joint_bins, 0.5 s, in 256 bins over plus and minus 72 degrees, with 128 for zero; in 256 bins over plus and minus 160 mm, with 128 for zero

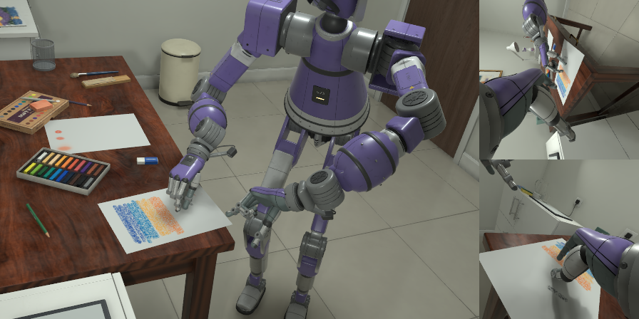R joints 22 32 -15 117 -5 -49 49, 506 -223 22, 39 7 -92, 91 -16 38, 12, tips 15 28 124, 15 67 125, 6 44 74, -10 40 66. L joints 121 21 -124 67 -2 37 25, 617 -20 114, 56 -43 -71, 62 79 0, 72, tips 15 12 123, 16 -106 124, 6 -44 74, -10 -40 66. Torso joints 395. Camera 1600 241 941, -81 -24 -53, -36 92 13

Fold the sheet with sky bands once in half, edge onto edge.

116 121 126 140 115 123 129 41 128 127 128 128 128 128 128 128 128 128 128 128 128 128 128 128 128 128 128 191 128 128 128 128 128 128 128 128 128 128 128 128 128
